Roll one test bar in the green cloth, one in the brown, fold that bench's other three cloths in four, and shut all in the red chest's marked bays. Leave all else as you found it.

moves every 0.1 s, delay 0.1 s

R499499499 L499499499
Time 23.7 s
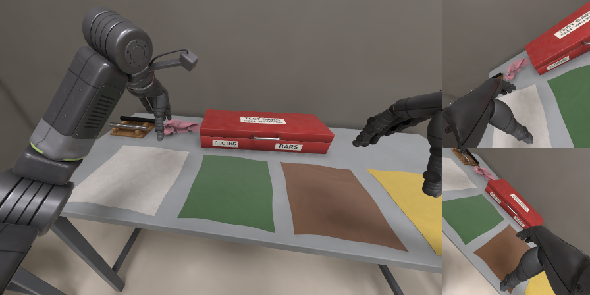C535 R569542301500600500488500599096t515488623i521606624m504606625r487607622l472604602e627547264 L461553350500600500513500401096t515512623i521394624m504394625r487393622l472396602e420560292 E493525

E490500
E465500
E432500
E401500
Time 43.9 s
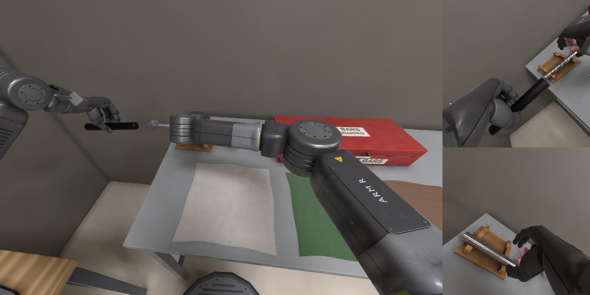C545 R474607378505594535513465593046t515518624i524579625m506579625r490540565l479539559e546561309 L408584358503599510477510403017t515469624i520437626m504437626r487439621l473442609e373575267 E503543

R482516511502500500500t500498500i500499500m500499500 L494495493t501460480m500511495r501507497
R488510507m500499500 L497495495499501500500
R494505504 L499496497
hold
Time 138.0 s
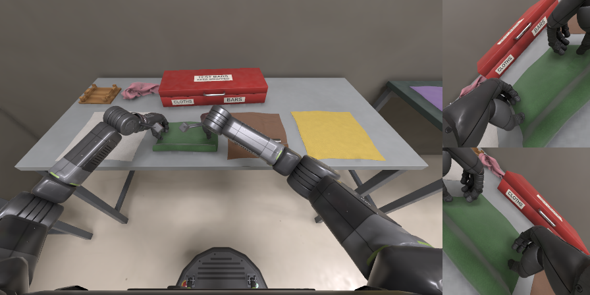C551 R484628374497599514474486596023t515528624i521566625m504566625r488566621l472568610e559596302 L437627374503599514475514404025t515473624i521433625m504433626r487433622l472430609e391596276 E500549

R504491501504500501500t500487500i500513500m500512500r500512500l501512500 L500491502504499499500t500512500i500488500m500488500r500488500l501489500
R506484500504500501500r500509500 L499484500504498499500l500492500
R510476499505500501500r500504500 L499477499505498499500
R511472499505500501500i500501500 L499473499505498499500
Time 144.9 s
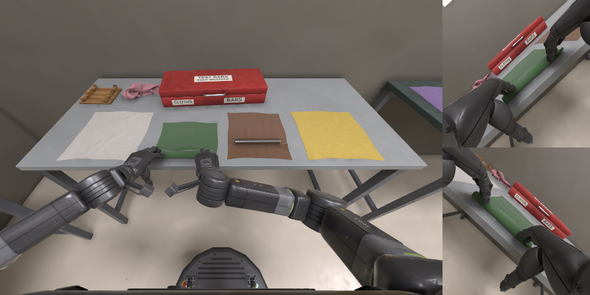C550 R482632331494596527479473594096t515488623i521606624m504608625r488606621l472602604e567613288 L439630331506595530480531407096t515512623i521395625m505394625r487393622l472395602e373593241 E500549

hold
Rm500500501
hold
hold
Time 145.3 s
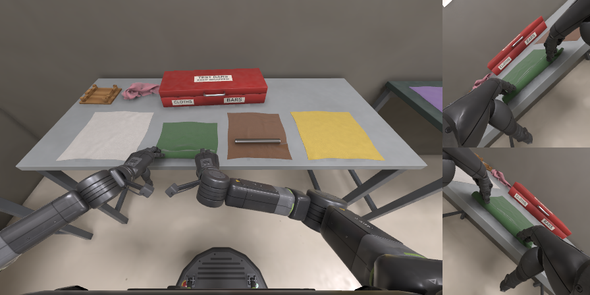C550 R482632331494596527479473594096t515488623i521606624m504607626r488607622l472602604e567613288 L439630331506595530480531407096t515512623i521395625m504394625r487393622l472395602e373593241 E500549

Rm500500499
Rm500500499 Lm500509502
hold
Lm500508502
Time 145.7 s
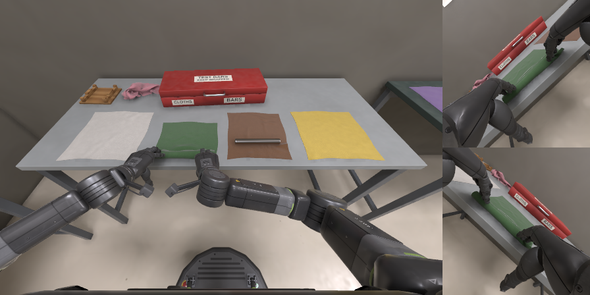C550 R482632331494596527479473594096t515488623i521606624m504607625r488607622l472602604e567613288 L439630331506595530480531407096t515512623i521395625m504395625r487393622l472395602e373593241 E500549

hold
Lm500507502
Rr499500500
L500506501497499500500
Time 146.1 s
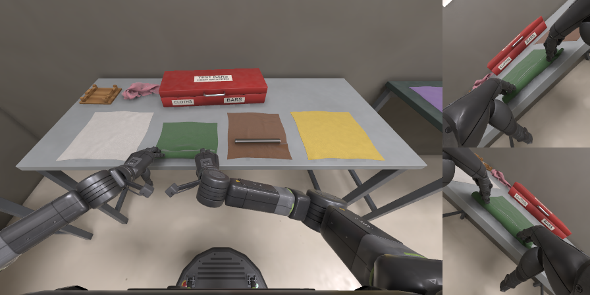C550 R482632331494596527479473594096t515488623i521606624m504607625r488607622l472602604e567613288 L439630331506595530480531407096t515512623i521395625m504395625r487393622l472395602e373593241 E500549

Rr499501500 L500504501498500500500m499506502
L501503501498500500500
L501501501499500500500
Lm500504501
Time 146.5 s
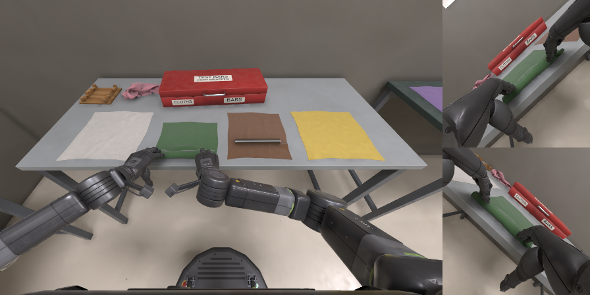C550 R482632330494596527479473594096t515488623i521606624m504607625r487607622l472602603e567613287 L439630331506595531480532407096t515512623i521395625m504397626r487393622l472395602e373593240 E500549

Rr500501499 L500501501m500502501
Lm500501500
Rr501501499 Lm500500499
Rr501500500 Lm500499500
Lm500499500
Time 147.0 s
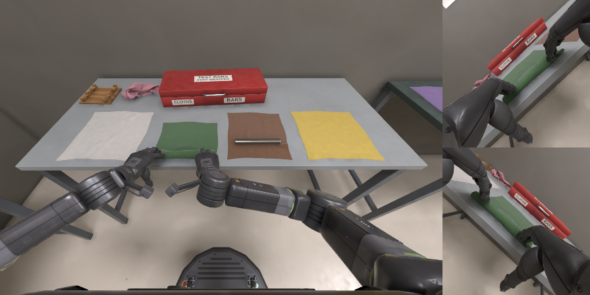C550 R482632330494596526479473594096t515488623i521606624m504607625r487607621l472602603e567613287 L439630331506595531480532407096t515512623i521395625m504397626r487393622l472395602e373593240 E500549

Rm500499500 L500498501m500499500
L500494504497499500500m500499500
L500491508495499500500
L501493510495500501500m500498499
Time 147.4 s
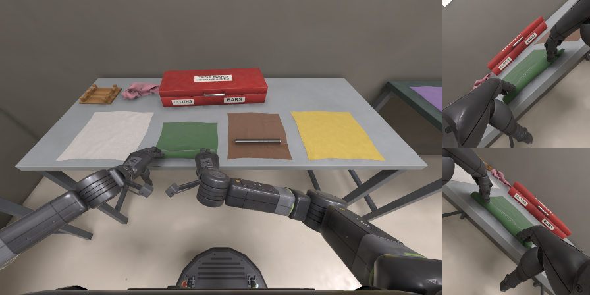C550 R482632330494596526479473594096t515488623i521606624m504606625r488607621l472602603e567613287 L439629331506595529480530407096t515512623i521395625m504396626r487393622l472395602e373592241 E500549

L501496511496500501500
L501497511497500501500
L501498508497500501500
L501502503
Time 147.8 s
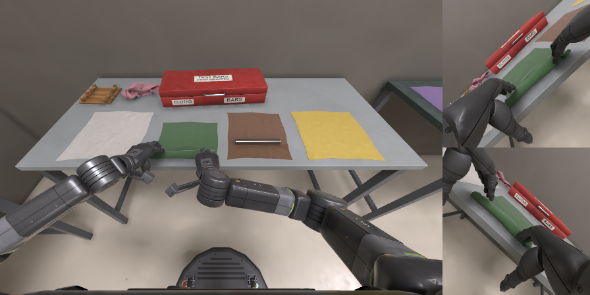C550 R482632330494596526479473594096t515488623i521606624m504606625r488607621l472602603e567613287 L439627336505597523480524405096t515512623i521395625m504394625r487393622l472395602e374593247 E500549

L501504500499500500500
L501505499499500500500
L501504500
hold
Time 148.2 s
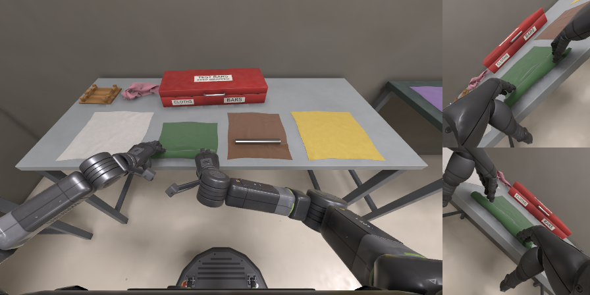C550 R482632330494596526479473594096t515488623i521606624m504606625r488607621l472602603e567613287 L439629336505598521480522404096t515512623i521394624m504394625r487393622l472395602e375594248 E500549

L501502499
hold
hold
Li501502501
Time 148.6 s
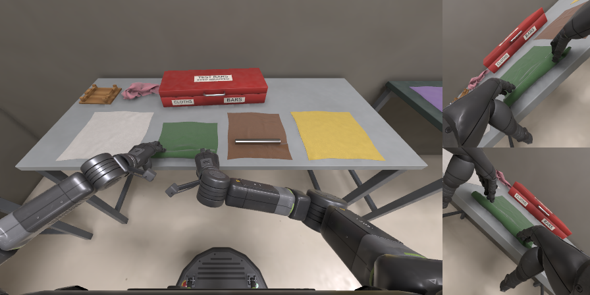C550 R482632330494596526479473594096t515488623i521606624m504606625r488607621l472602603e567613287 L439629336505598521480522404096t515512623i520393624m504394625r487393622l472395602e375594248 E500549

R501498500
R501493499
R501489501 Li501503501
R501487508499500500500
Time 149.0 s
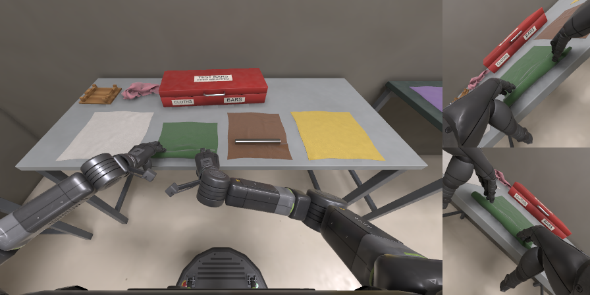C550 R482631330494596526479473594096t515488623i521606624m504606625r488607621l472602603e567612287 L439629336505598521480522404096t515512623i521393624m504394625r487393622l472395602e375594248 E500549

R501490514498500500500
R501495516498500499500
R500498515498500499500 Li500503501
R500498512498500500500 Li500504501
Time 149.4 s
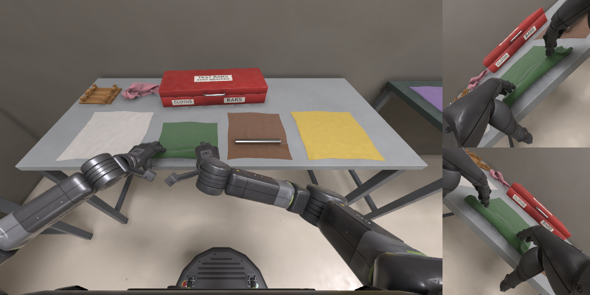C550 R483627335495597524479475595096t515488623i521606624m504606625r488607621l472602603e566610290 L439629336505598521480522404096t515512623i521393624m504394625r487393622l472395602e375594248 E500549

R501500508498500500500
R501502504498500500500
R501504501e501498502
R501505499499500500500
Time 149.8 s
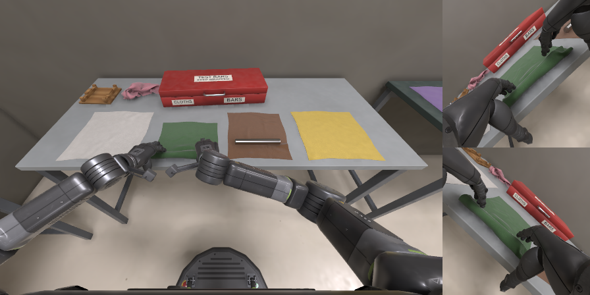C550 R482628339495598521479479595096t515488623i521606624m504606625r488607621l472602603e565609291 L439629336505598521480522404096t515512623i521394624m504394625r487393622l472395602e375594248 E500549

R501505499
hold
Li500503501
Rm500500501 Li500504501
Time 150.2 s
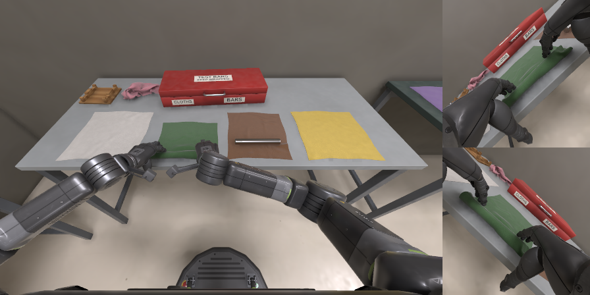C550 R482629339495598520479479596096t515488623i521607624m504606625r488607621l472602603e566609291 L439629336505598521480522404096t515512623i521395624m504394625r487393622l472395602e375594248 E500549

Li500505501
Li500507502
Ri501498501 Li500508502
Li499510503
